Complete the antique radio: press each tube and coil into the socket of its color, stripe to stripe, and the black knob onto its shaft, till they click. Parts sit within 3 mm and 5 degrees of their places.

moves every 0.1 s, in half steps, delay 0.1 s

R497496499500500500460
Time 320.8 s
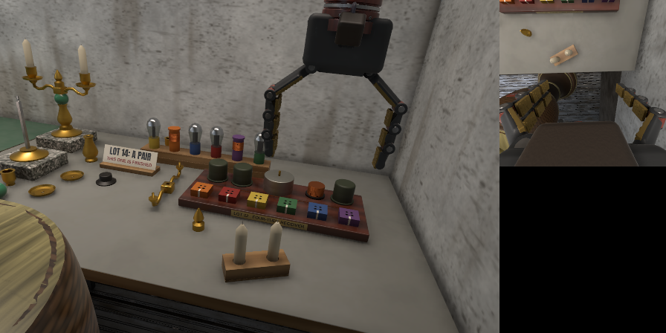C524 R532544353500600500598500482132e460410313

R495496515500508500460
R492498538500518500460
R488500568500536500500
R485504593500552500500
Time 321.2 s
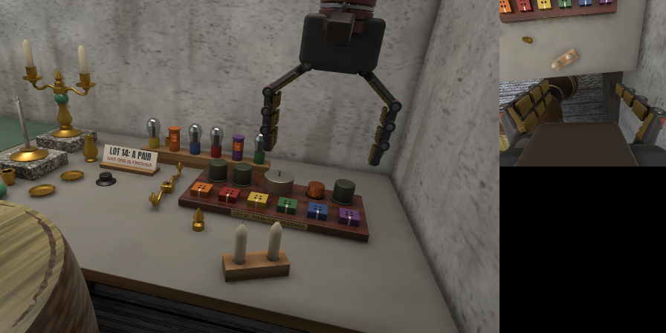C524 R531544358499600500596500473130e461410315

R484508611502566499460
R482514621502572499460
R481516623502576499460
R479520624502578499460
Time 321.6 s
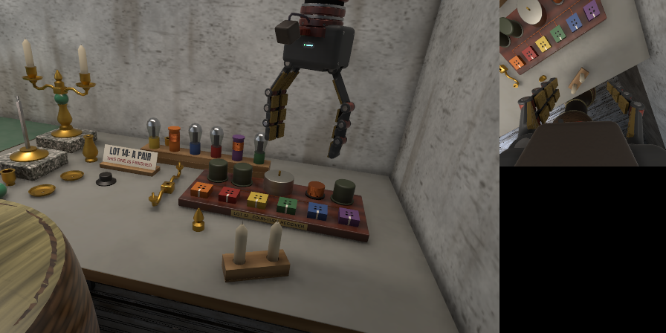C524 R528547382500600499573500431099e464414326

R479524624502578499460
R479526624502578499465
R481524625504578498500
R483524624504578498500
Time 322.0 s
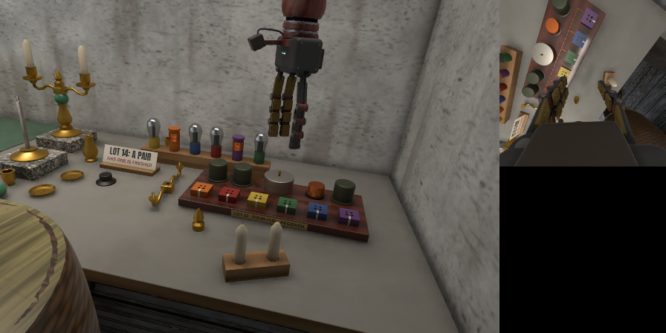C524 R525552408500600498524499403062e468422342

R482526623504578498500
R483526624504578498500
R483524624502578499500
R484524626502578499500
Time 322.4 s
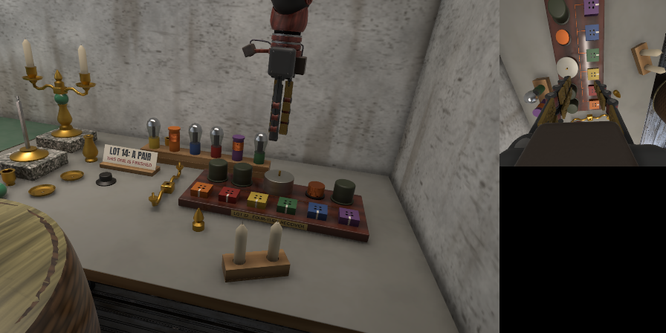C524 R522558435500600499469499405050e471433358

R481522625504578498500
R481518623504576498500
R482514612504570498500
R484514596504560498500
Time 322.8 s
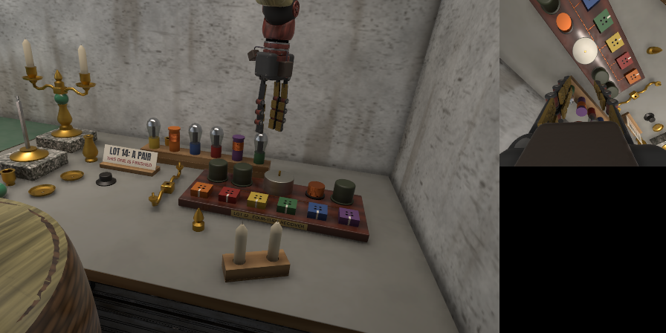C524 R518563461499600498424498435050e472449375

R488514570504544498500
R494512546504528498500
R497508523502514499500
hold
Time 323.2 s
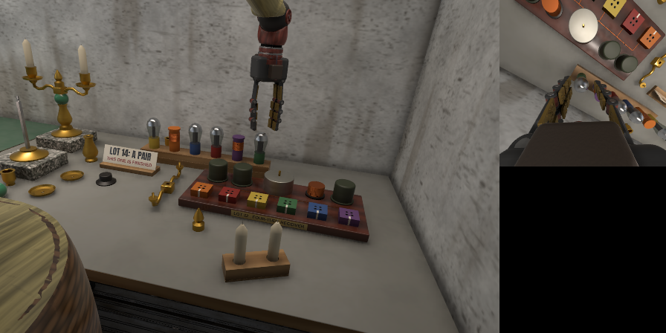C524 R517567474500600499409499459050e472462385

hold
R497496497502500499500
hold
R497496499
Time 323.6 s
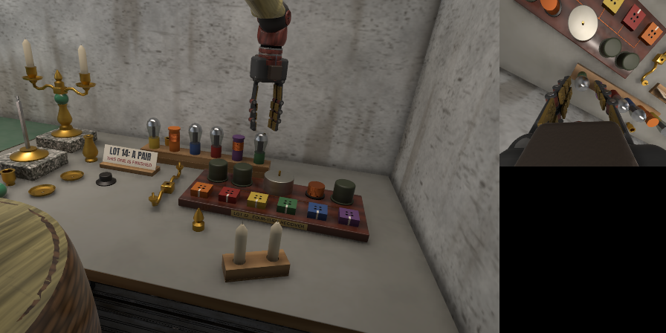C524 R517567475500600499408500460050e472464385

hold
hold
hold
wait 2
R496494495
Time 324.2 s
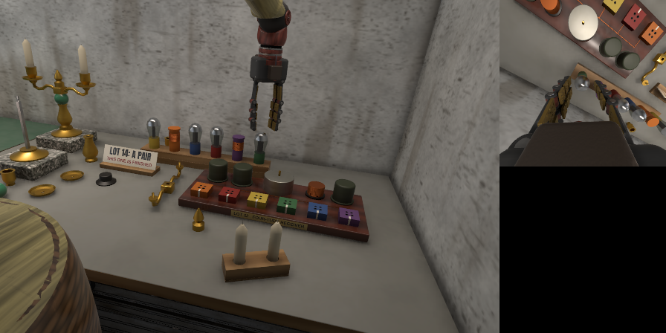C524 R517567475500600500408500460050e472464385

R496492495
R496492495
hold
hold
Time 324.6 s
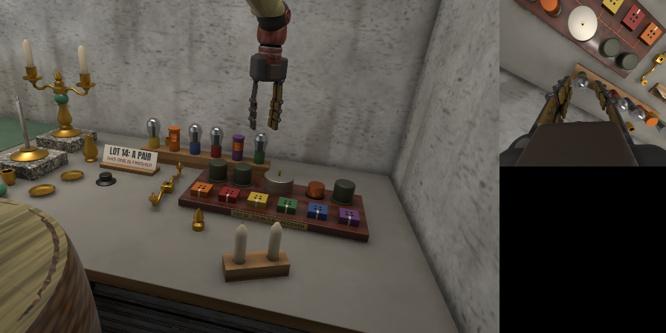C524 R516566475500600500408500460050e472463385

R497498499
R497502508500496500500
R494508516500494500500
R495520513
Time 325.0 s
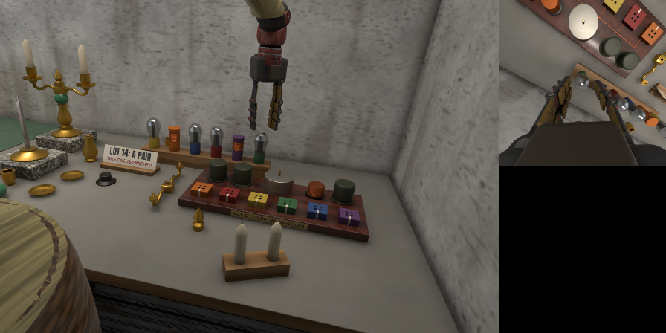C524 R516567476500600500409500458050e472464386

R495530504
R498536496
R498538494502500499482
R498530494
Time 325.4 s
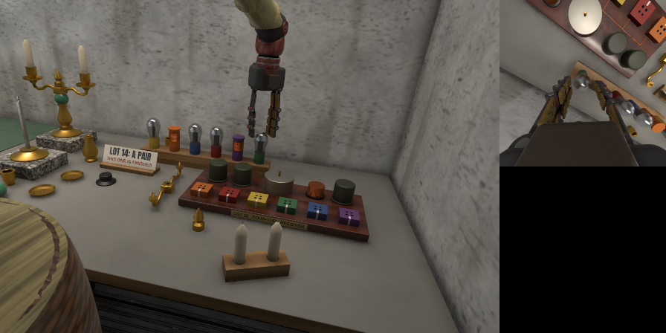C524 R516574477500600499409499458050e472469388

R497518497
R497504499
hold
hold
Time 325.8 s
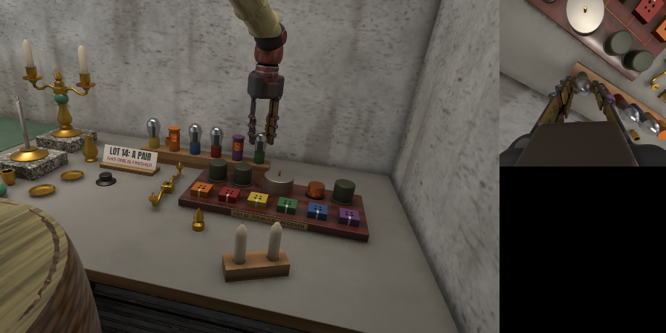C524 R516578477500600500409500457040e473471388

hold
hold
hold
R499472498500498500500
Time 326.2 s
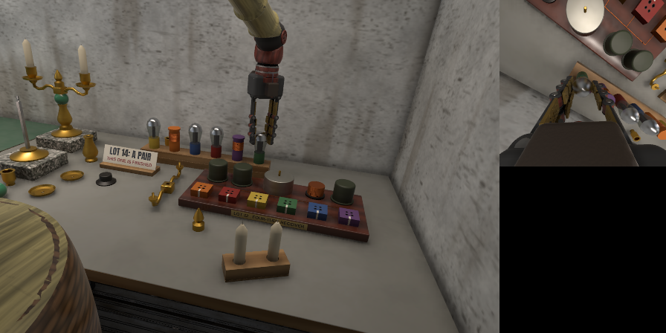C524 R516578477500600500409500458039e473471388

R498448496500494500500
R500428489500472500500
R502432473500450500500
R505444456500434500500
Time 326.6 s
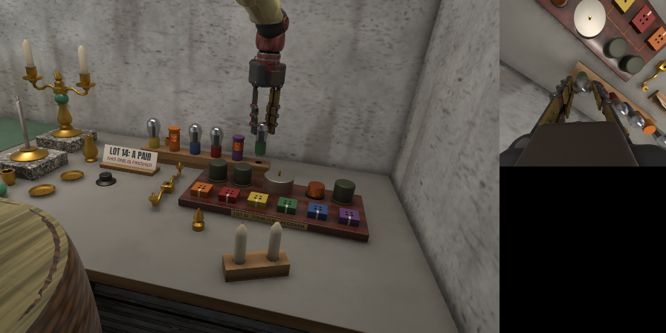C524 R516568476500600500416500446039e472466387

R508460442498426501500
R510474433498422501500
R516482430498422501500
R517490428498424501500
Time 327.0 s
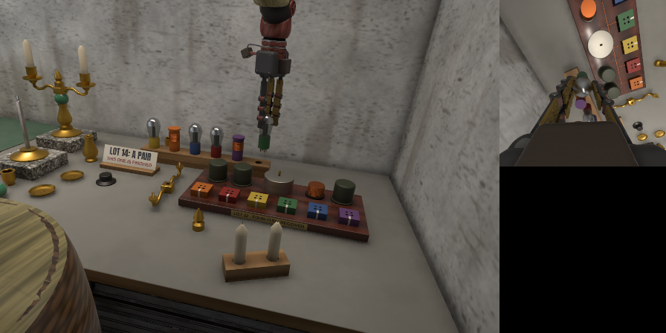C524 R518561464500600501455500411039e472453379

R515496428497424499500
R515500428499422498500
R512502430500422500500
R511504428498422501500
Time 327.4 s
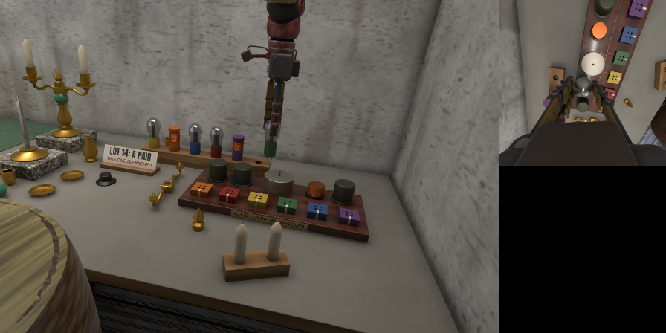C524 R522561450500600501509501400039e473445370

R509508429498422501500
R509510429497424499500
R512512430497424499500
R517510432498422501500
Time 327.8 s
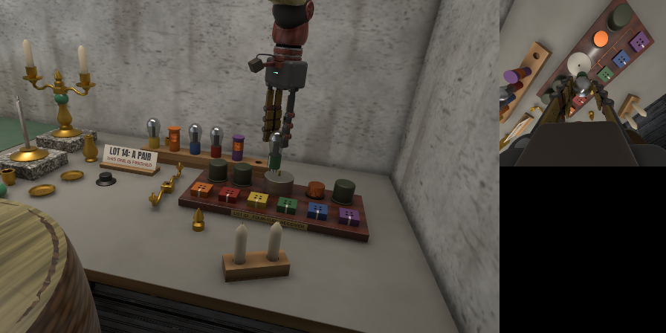C524 R524564435500600500560500420039e474439363

R524510433500422500500
R527512436500426500500
R528514443499434498500
R519518457497454499500
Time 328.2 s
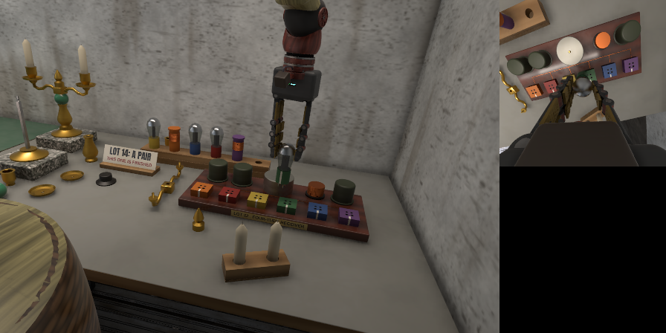C524 R530567422500600501593500462039e476436356

R509518475500474500500
R502512488500488500500
hold
R499496498499500498500
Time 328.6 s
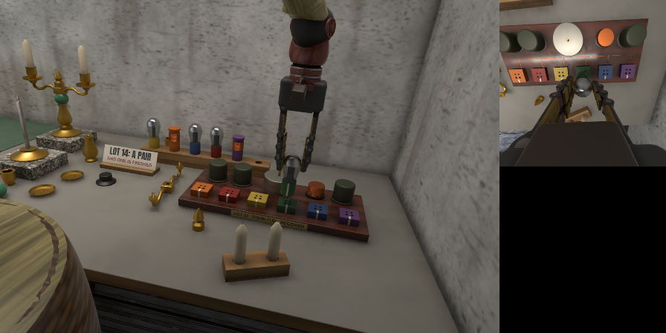C524 R532571417500600500598500479039e478437354

hold
hold
hold
R500498500499502498500
R501502502500502496500
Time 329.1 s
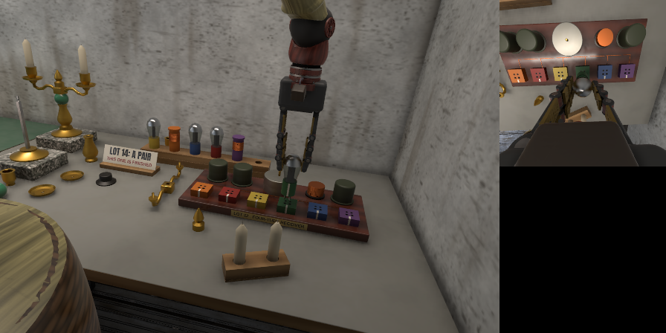C524 R533571417500600500598500479039e478437354

R501512502
R497524499
R497530499
R497530499
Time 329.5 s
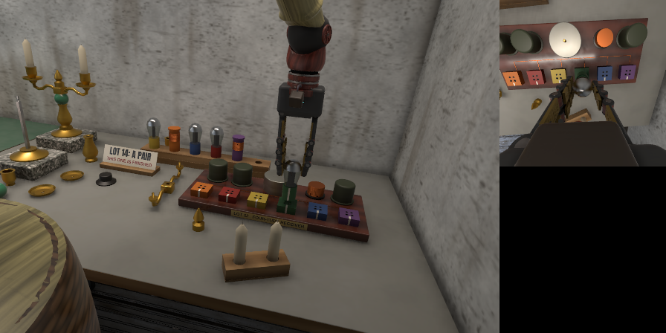C524 R533575418502600500598498478039e479438356

R499522498
R497518497
R497518499
hold
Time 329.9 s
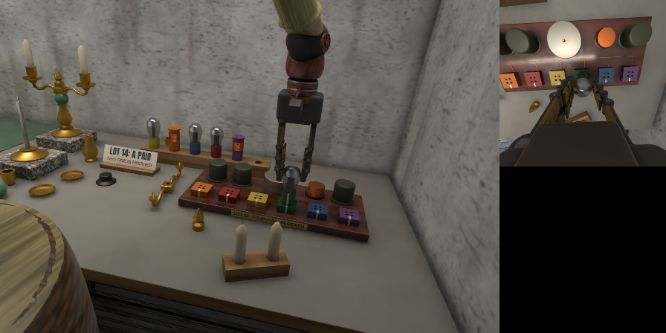C524 R533578418502600500598498478039e480441357

hold
R497506497500500500511
R497494497
R497492497
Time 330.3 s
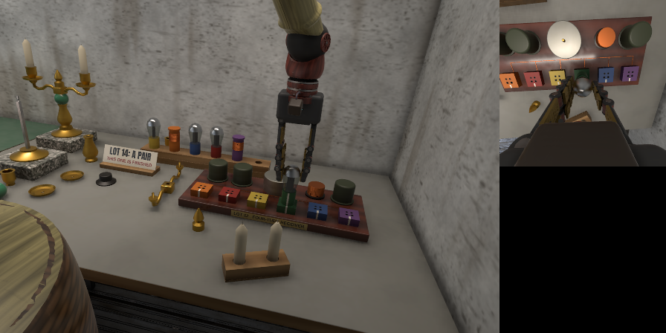C524 R533578418502600500598498478039e480441357

hold
hold
hold
hold
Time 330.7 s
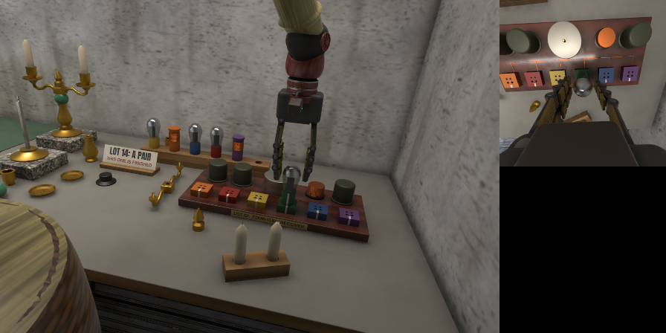C524 R533577418502600500598498478050e479440357

hold
hold
hold
R497474503
R497452512500494500500
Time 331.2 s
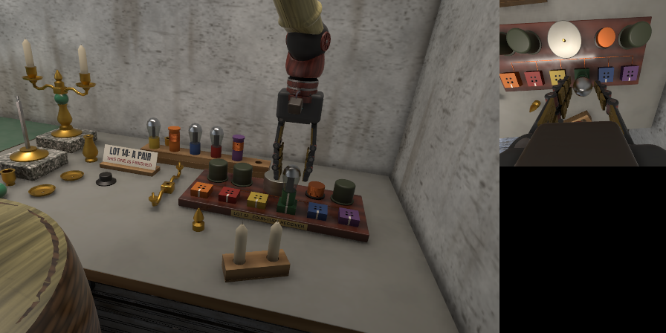C524 R533577418502600500598498478050e479440357

R491442536500472500500
R486450558498448501496
R477462573498430501500
R468474572498424501500
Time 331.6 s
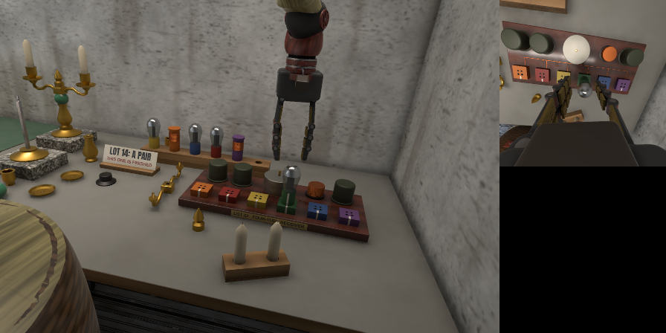C524 R531566427502600500600498503050e477438358

R455484569498422501500
R449488563500422500500
R446492562500420500500
R446494562500420500500
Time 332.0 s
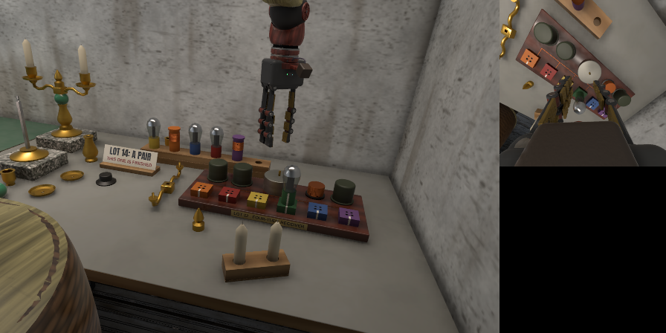C524 R522564442502600500583499556046e473440365

R446496562499422503500
R447496564499422503500
R449498565501422502500
R453498568501420502500
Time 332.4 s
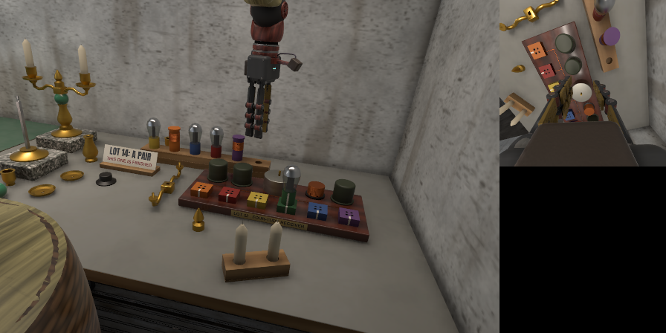C524 R512564455501600499539501592046e469444372

R458496570501422502500
R461498571501422502500
R464502569501424502500
R468502563503428501500
